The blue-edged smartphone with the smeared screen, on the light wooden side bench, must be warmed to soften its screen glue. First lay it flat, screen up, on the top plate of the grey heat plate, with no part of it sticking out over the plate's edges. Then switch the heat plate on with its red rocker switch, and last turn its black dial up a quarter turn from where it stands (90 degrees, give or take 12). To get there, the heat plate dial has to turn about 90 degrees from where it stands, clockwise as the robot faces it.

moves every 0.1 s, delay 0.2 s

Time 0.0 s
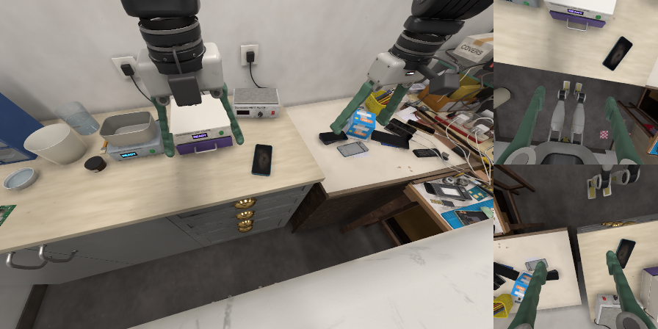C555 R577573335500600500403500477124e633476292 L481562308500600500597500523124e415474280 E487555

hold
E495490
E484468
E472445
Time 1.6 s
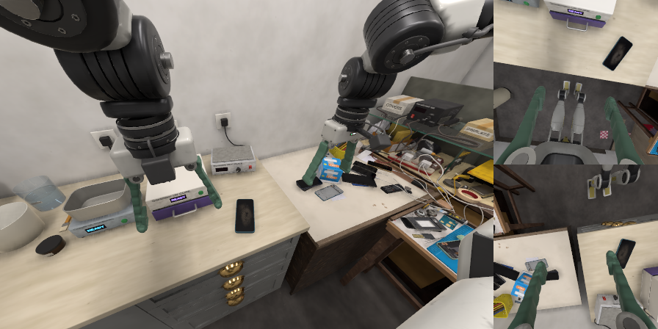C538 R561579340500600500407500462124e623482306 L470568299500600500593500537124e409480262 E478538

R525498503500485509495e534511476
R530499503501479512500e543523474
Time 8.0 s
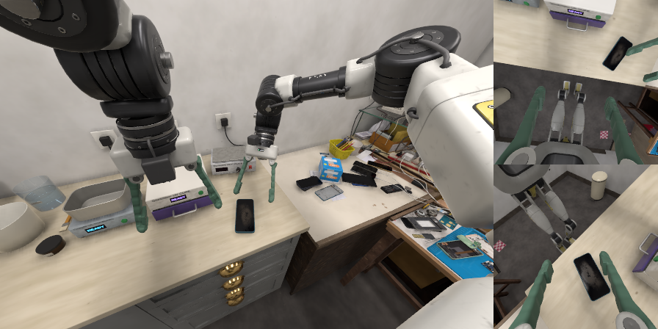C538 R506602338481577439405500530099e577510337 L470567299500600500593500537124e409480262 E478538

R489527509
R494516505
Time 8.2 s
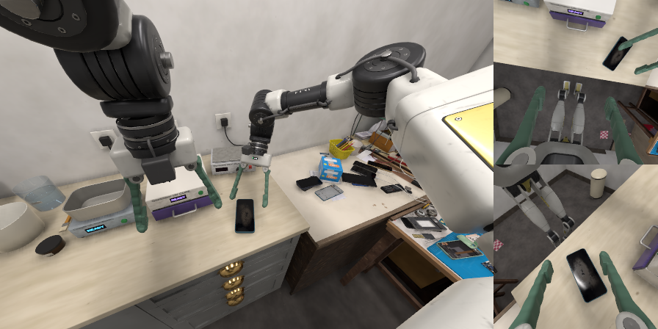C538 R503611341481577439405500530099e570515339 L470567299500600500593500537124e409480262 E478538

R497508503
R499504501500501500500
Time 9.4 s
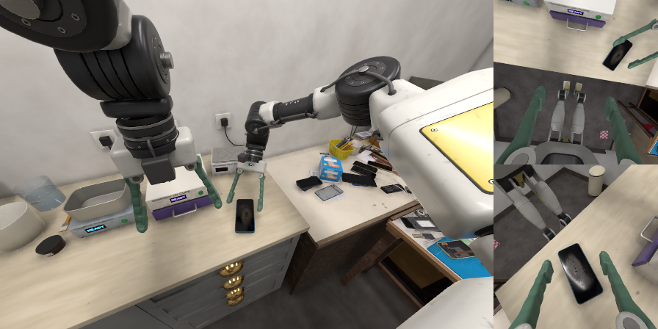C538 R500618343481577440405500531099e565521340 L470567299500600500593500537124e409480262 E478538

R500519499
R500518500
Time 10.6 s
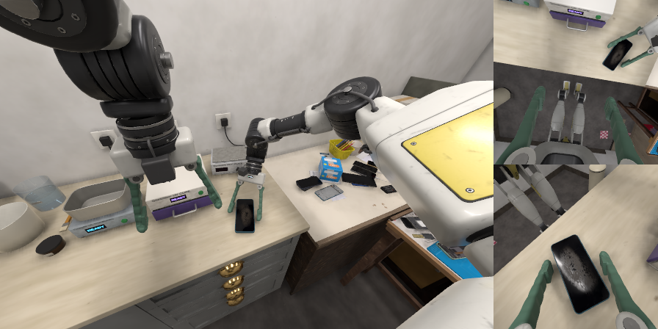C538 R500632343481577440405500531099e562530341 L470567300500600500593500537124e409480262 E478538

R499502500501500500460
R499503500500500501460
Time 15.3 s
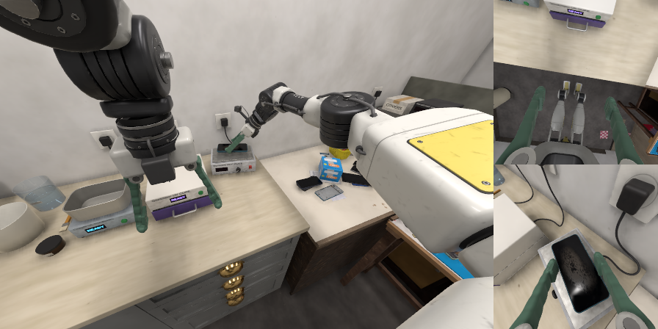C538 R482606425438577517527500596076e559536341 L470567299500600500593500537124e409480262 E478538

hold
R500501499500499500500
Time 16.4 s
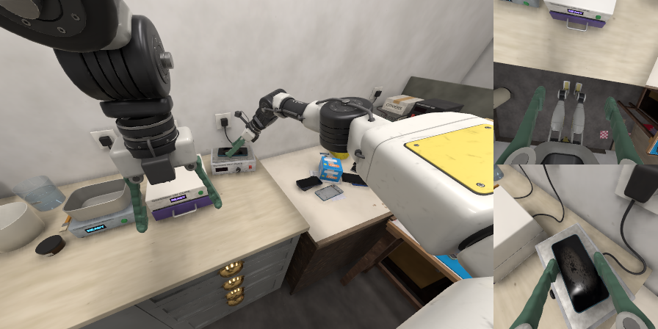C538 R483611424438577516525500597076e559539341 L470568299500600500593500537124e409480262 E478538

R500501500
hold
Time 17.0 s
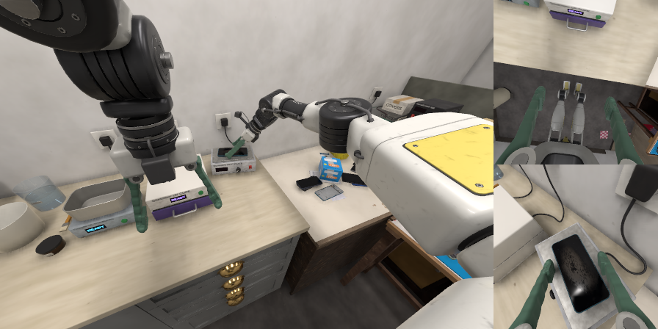C538 R483612424438577516525500597092e559539341 L470568299500600500593500537124e409480262 E478538

hold
R500498500
R500496500500500500497
R501491498501501500500
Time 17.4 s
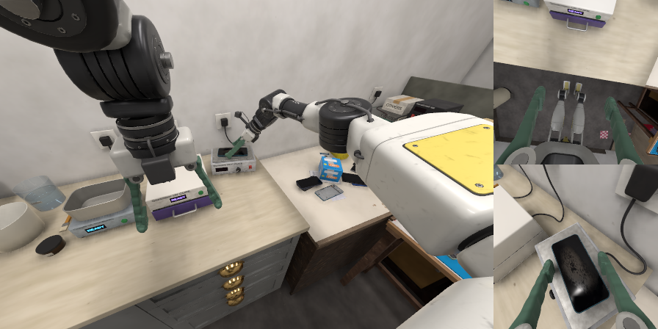C538 R483612424438577516525500597092e559539341 L470568299500600500593500537124e409480262 E478538

R503487495501503500493
R506487492502506501500
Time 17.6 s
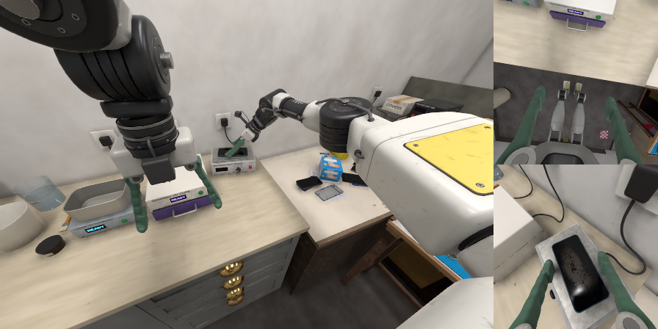C538 R483611424438577516525500597092e559538341 L470568299500600500593500537124e409480262 E478538

R507490490503507502500e546510501
R508491489504508502500e544516499
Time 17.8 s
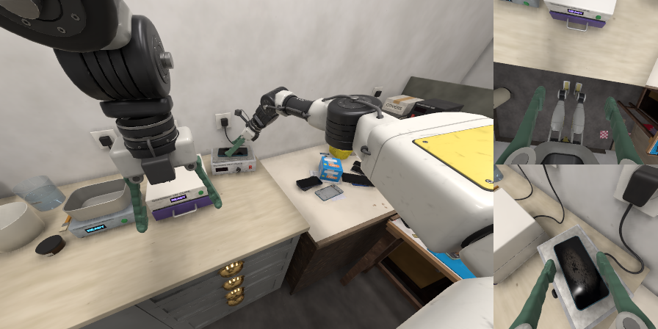C538 R483608423439577518527499596085e565537341 L470568299500600500593500537124e409480262 E478538

R509494488504509502488e542516497
R510497485505511502500e542519494
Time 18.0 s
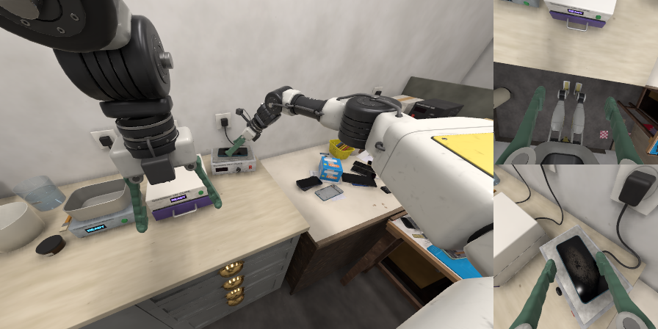C538 R484606421439576523533497595085e575538342 L470568299500600500593500537124e409480262 E478538

R511499483505513503500e539523492
R512498483506514504484e534524491
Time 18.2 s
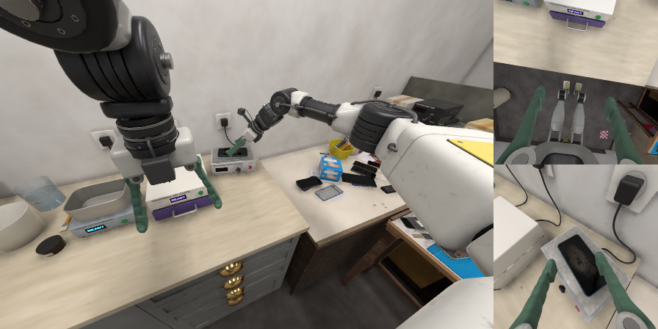C538 R486604419440574530539494592077e584542341 L470568299500600500593500537124e409480262 E478538

R514503481508517504500e531527489
R515506480509520504475e526530488
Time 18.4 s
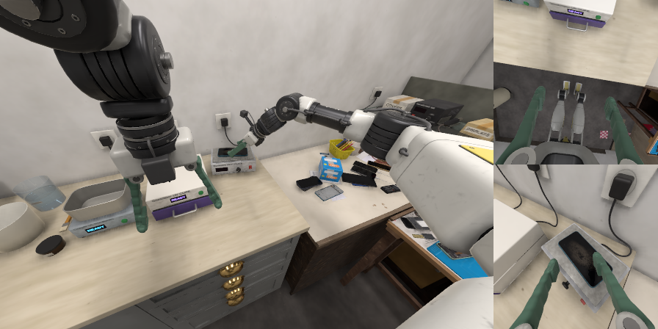C538 R489604415442571539548491587073e593547340 L470568300500600500593500537124e409480262 E478538

R516512480510521504500
R517519481510522504472
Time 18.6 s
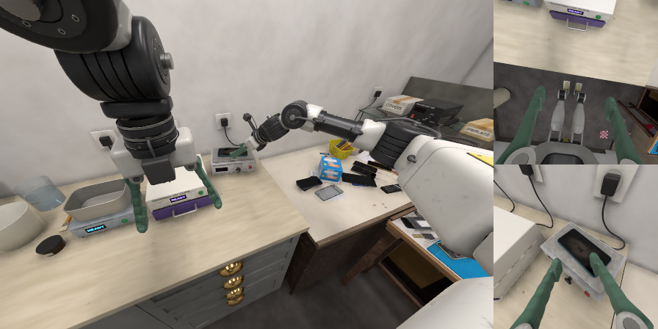C538 R492604411446567550559488580057e600552337 L470568299500600500593500537124e408480262 E478538

R517526483510522504500
R517532485509521504475
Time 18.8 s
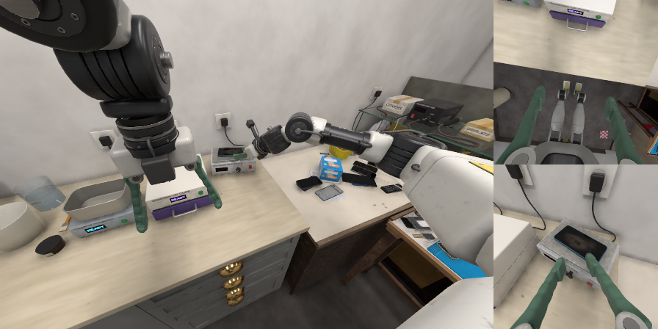C538 R496606406453562563571484568040e605558335 L470567299500600500593500537124e409480262 E478538

R516532488508518504500
R514529490507515503500
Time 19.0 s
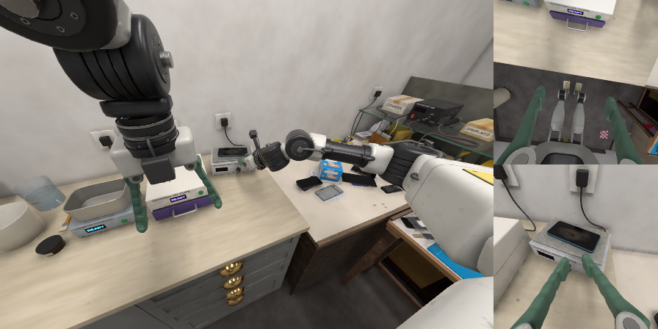C538 R499611403463555575582482554021e606564333 L470567299500600500593500537124e409480262 E478538

R511523492506513502495
R508516494505509501500
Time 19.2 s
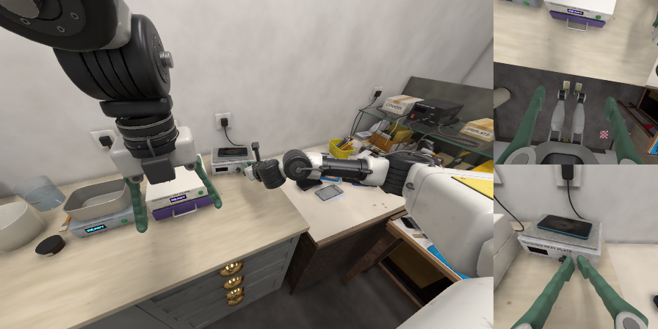C538 R503618400472550582589483541005e606569331 L470567299500600500593500537124e409480262 E478538

R505509497503505500500
R502505499
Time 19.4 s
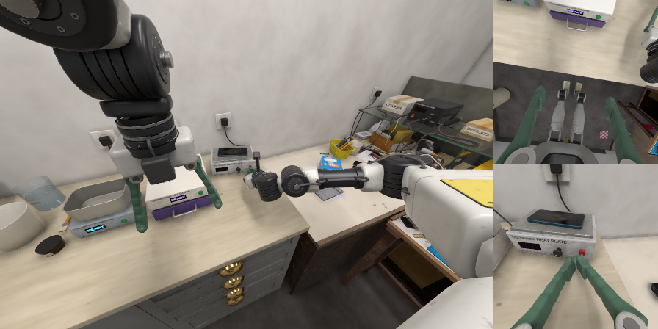C538 R506624398479546586593483531000e604570331 L470567299500600500593500537124e409480262 E478538

R501502500501501500500
R501501500
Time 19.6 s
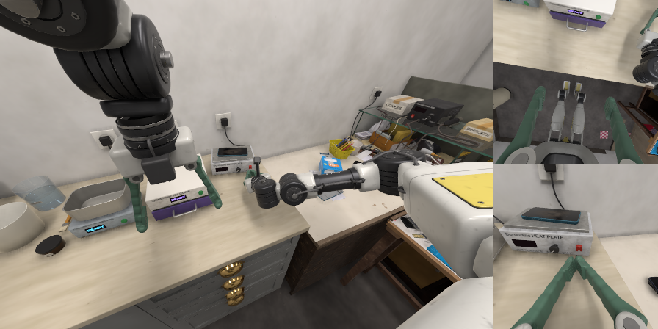C538 R507626397483544588595482527000e602568333 L470567299500600500593500537124e409480262 E478538

R500500500500501500500
hold
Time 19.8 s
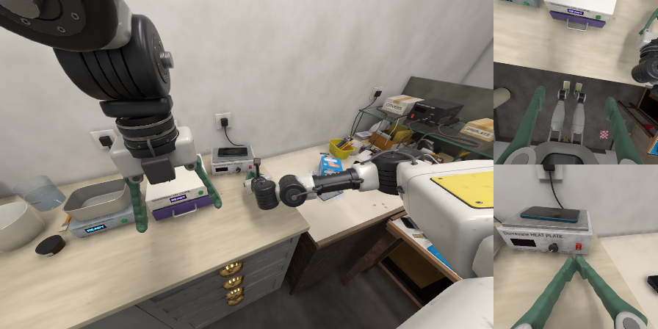C538 R507626397484543589595482526000e601567333 L470567299500600500593500537124e409480262 E478538

hold
hold
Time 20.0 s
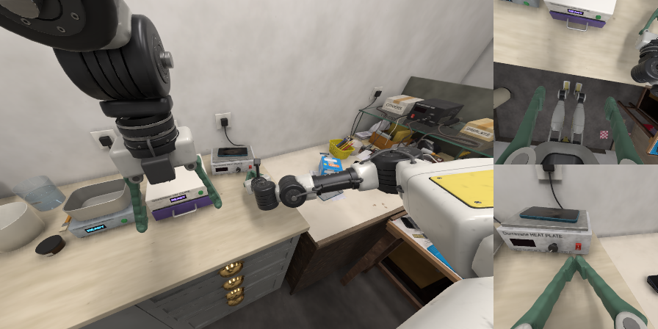C538 R507626397484543589595482526000e601567333 L470567299500600500593500537124e409480262 E478538

R499500503
R498500507
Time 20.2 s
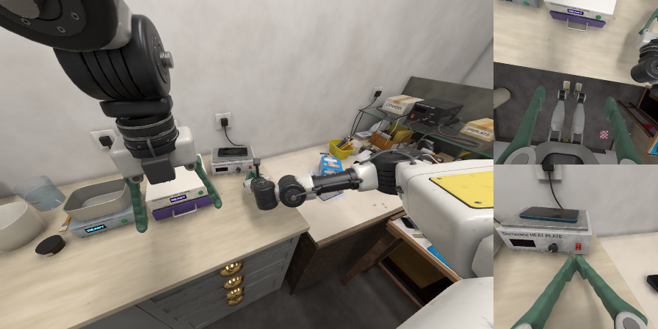C538 R507626397484543589595482525000e601568333 L470567299500600500593500537124e409480262 E478538

R497501512
R496501515500500501500
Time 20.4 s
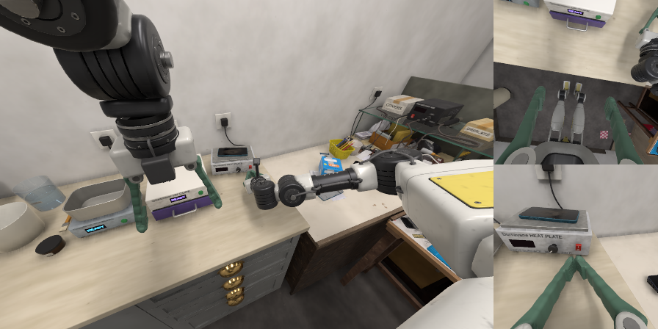C538 R507626398484543589595482525000e601568333 L470567299500600500593500537124e409480262 E478538

R496500515
R497500513
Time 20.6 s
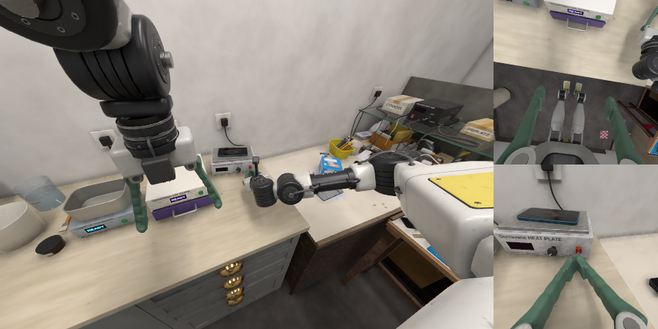C538 R506627401484543589595482525000e600568333 L470567299500600500593500537124e409480262 E478538

R499500509
R499499506
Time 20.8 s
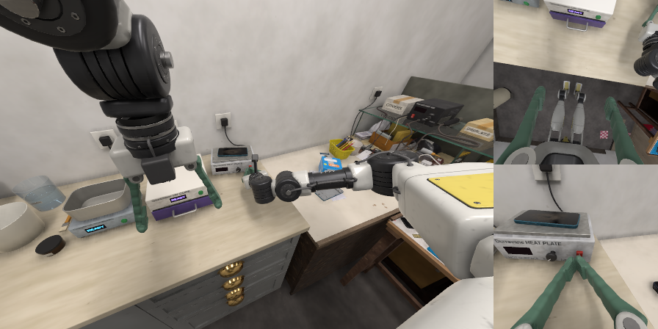C538 R505626404484543589595483525000e599569333 L470567299500600500593500537124e409480262 E478538

R499500504
hold
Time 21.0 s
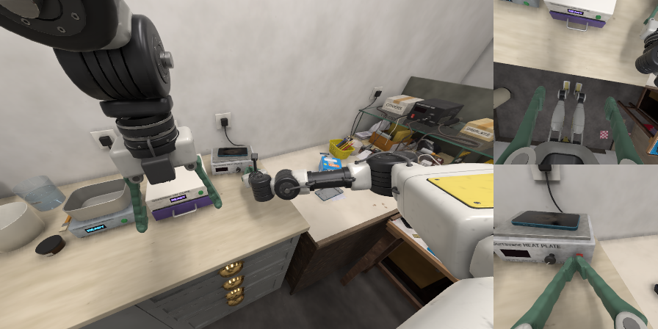C538 R505626406484543589595483525000e599569333 L470567299500600500593500537124e409480262 E478538

R500501501
hold
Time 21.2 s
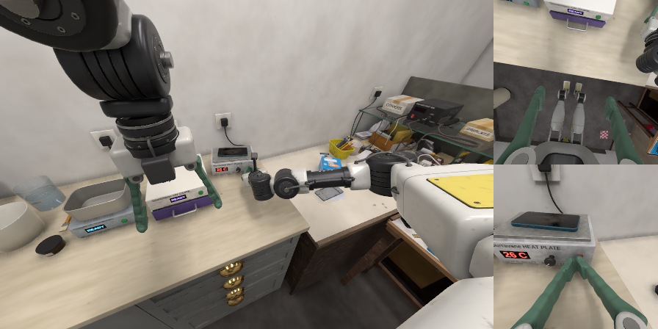C538 R505626406484543589595483525000e598570333 L470567299500600500593500537124e409480262 E478538

R501500497499500499500
R501500492498501498510
R500501485497503496500
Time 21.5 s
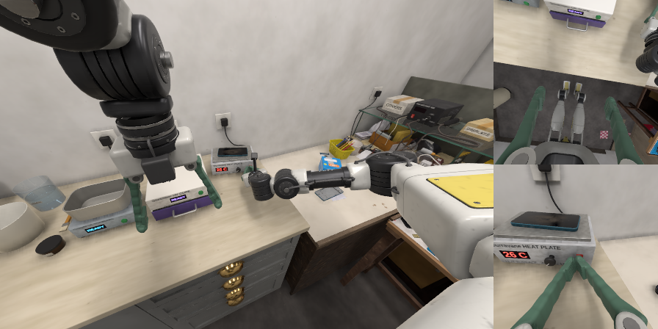C538 R505626406484543589595483525000e598569333 L470567299500600500593500537124e409480262 E478538

R497501481496504494523
R493500484494505493500
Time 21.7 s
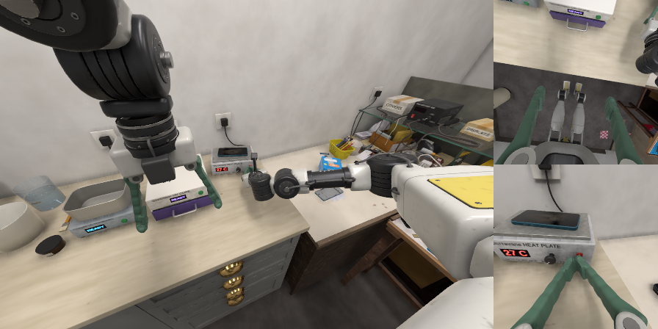C538 R505627405485544588595482525000e599571333 L470567299500600500593500537124e409480262 E478538

R491500490493505492500
R490501494493505491500
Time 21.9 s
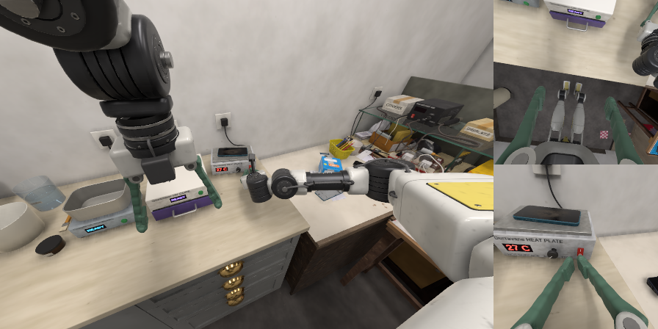C538 R505627401490548587595478523013e597576331 L470567299500600500593500537124e409480262 E478538

R488500495493506490514
R483500496492508488500
